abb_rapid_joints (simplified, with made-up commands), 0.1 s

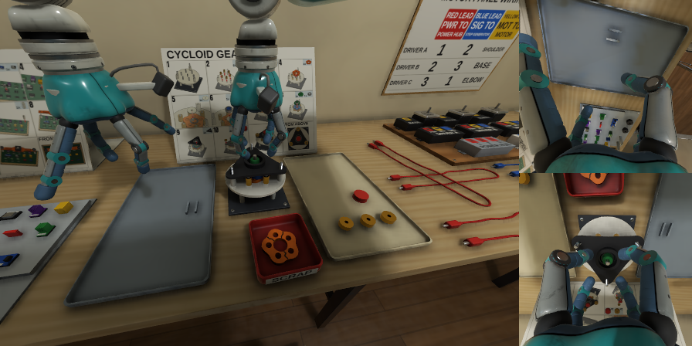R joints 81 30 -79 90 84 -82 31, 452 -61 125, 1 0 -100, 71 70 1, 49, tips 0 -31 123, 32 0 123, 0 31 123, -33 0 123. L joints 74 46 -74 106 -98 85 -51, 429 156 131, 0 1 -100, -57 -82 -1, 62, tips 0 37 123, 96 0 108, 0 -38 123, -95 0 110. Torso joints 462. Base. Head -10 38. Camera 162 -15 288, 77 -14 -62, -18 -98 0
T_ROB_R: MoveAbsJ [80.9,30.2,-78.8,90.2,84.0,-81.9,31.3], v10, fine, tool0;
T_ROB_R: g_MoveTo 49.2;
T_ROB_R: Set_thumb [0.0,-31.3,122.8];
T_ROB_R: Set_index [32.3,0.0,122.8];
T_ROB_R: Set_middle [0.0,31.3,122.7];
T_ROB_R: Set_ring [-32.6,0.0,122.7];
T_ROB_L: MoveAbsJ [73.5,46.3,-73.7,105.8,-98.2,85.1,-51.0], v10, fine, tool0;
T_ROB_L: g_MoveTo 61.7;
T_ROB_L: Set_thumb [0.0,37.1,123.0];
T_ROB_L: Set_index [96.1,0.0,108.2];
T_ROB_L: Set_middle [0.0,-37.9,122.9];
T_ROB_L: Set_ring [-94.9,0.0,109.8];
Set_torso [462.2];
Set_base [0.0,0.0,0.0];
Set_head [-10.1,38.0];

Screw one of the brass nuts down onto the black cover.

T_ROB_R: MoveAbsJ [79.9,35.5,-78.5,98.3,83.8,-82.3,32.6], v400, fine, tool0;
T_ROB_R: g_MoveTo 40.3;
T_ROB_R: Set_thumb [0.0,-28.4,122.3];
T_ROB_R: Set_index [27.4,0.0,122.4];
T_ROB_R: Set_middle [0.0,26.5,122.3];
T_ROB_R: Set_ring [-28.7,0.0,122.2];
T_ROB_L: MoveAbsJ [73.6,46.2,-73.7,105.8,-98.3,85.2,-50.9], v10, fine, tool0;
T_ROB_L: g_MoveTo 61.6;
T_ROB_L: Set_thumb [0.0,37.3,123.0];
T_ROB_L: Set_index [96.2,0.0,108.1];
T_ROB_L: Set_middle [0.0,-37.5,122.9];
T_ROB_L: Set_ring [-96.7,0.0,108.0];
